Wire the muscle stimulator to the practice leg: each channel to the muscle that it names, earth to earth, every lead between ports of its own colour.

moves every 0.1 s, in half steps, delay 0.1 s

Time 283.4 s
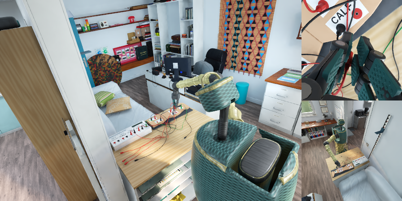C529 R544746656488598482587502451011e624648579

R507518524493512505500
R502506508498506504500
hold
hold
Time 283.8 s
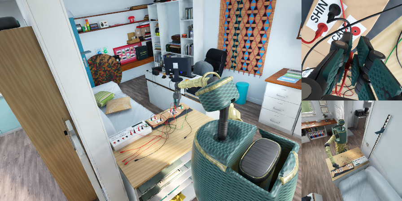C529 R547751663482596477582502442011e621656581

hold
hold
hold
hold
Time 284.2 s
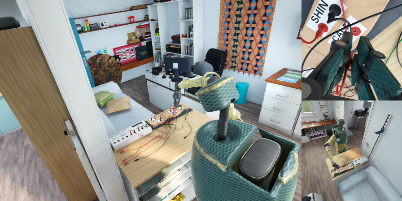C529 R547751663481596477581502442011e622656581

R496498498
hold
hold
hold
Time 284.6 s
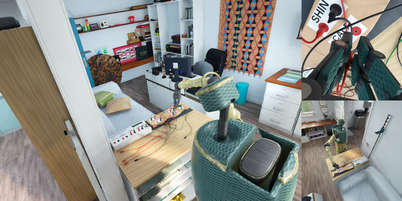C529 R546751663481596477581502442011e621656581

hold
R508516502497500501500
R516534509
R514544508
R505540503e506532506
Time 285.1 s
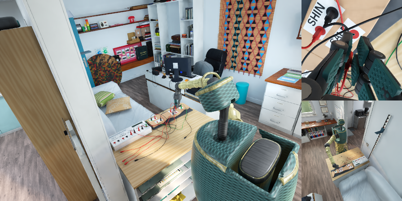C529 R548754663481595476581502442011e621659582

R498526499e510528503
R498514499e504516502
R498504499
hold
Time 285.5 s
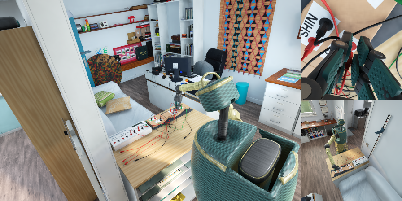C529 R549761664481595476581502442011e622664583

hold
hold
hold
R499500497
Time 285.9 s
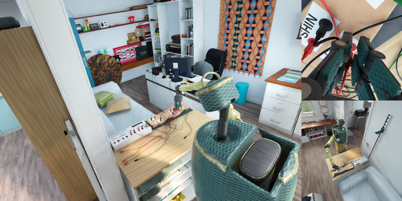C529 R549761664481595476581502442011e622664583

R499502497503500499500
R497504496
R497506496
R497510496
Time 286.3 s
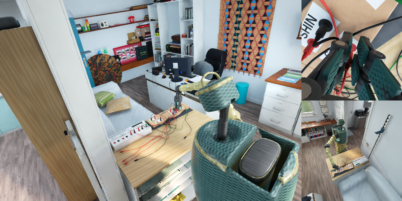C529 R549762664481596477581502442011e622664583

R499512497501500498500
hold
R499506497
hold
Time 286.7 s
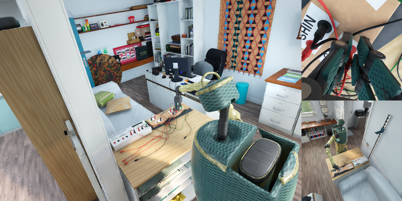C529 R549763664482596478581502442011e622665583

hold
R499524497502500496500
R499540497504500497500
R499546497
R501548498
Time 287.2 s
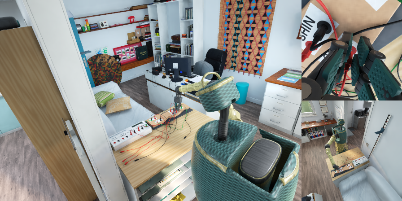C529 R549764664481596478581503442011e621665583

R501542498
R499532497502498496500
R495508504497498505500
hold
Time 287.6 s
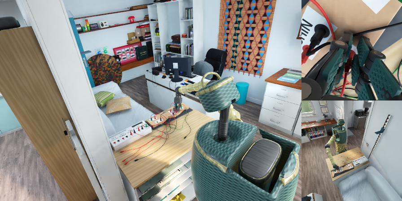C529 R549765664484597480581501442011e621665583

R496504503
hold
hold
R497502496503502499500
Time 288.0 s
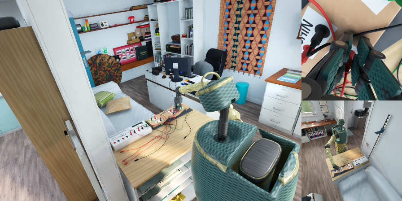C529 R549765664483596478582502442011e621666583

R498498492
R498498492
hold
R497498494
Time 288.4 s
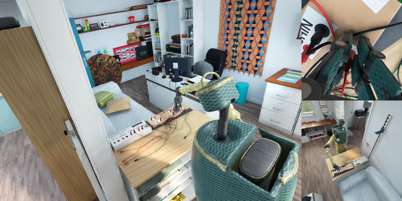C529 R549765664483597480581502441011e622664583

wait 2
R498500495
R498502495497500501510
R498502495498500499507
hold
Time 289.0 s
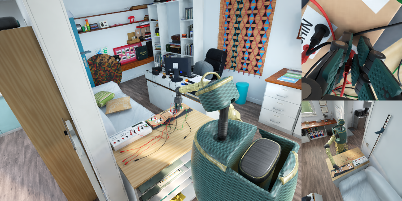C529 R549765664483597480581502441011e622664583

hold
R499498497
R499486497
R499472497
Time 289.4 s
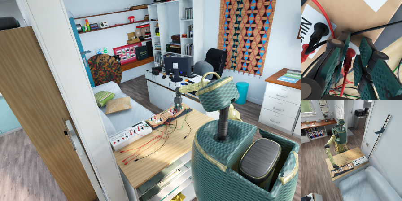C529 R549765663483597480581502441018e622664583

R499474497
hold
hold
R500500500500500500482
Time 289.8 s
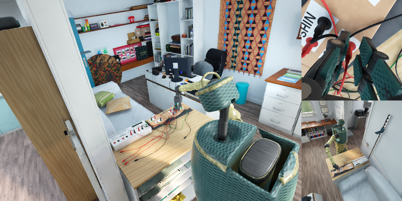C529 R549761663483596480581502441018e623662583

hold
hold
hold
R499502497
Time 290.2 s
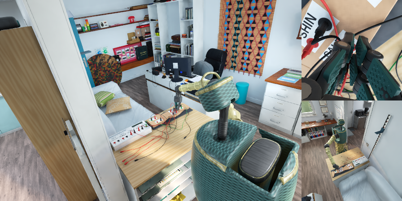C529 R549761663483596480581502441006e623662583

R499512497
R501524498
R501536498
R501542498
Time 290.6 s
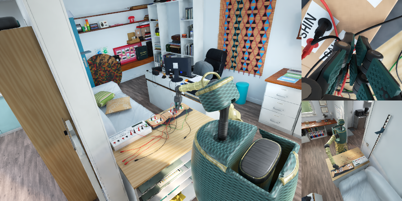C529 R549762663483596480581502441006e623663583

R501552498
R502560496
R502562496
R502558496
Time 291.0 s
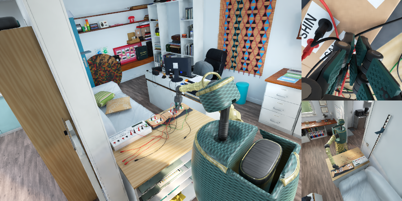C529 R549762663480596479581503441006e622665583

R502538496
R502516496
R502508496
R502504496
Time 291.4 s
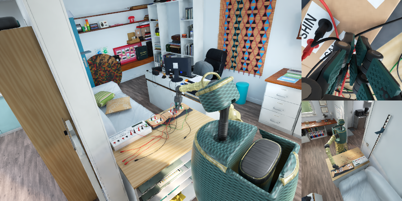C529 R549762663482596479581503441006e623664583

R500504496
hold
hold
R502504496500498500518
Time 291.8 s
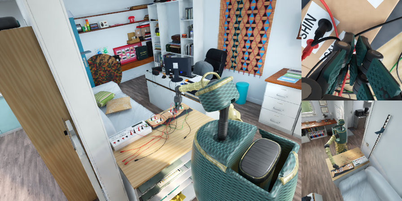C529 R549762663483596480581502441006e623663583

hold
hold
R498500499
hold
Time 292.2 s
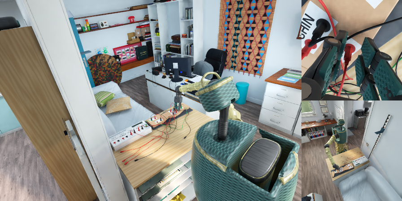C529 R549763663483596480581502442024e623663583

hold
hold
hold
hold
R501482498
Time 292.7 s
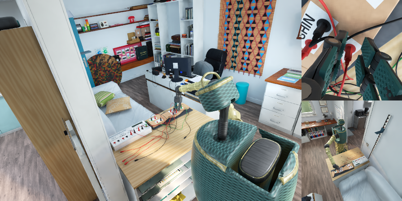C529 R549763663483596480581502442024e623663583

R497464496501498498500
R485444482506490497500
R468436462511478492520
R455438445516472491500
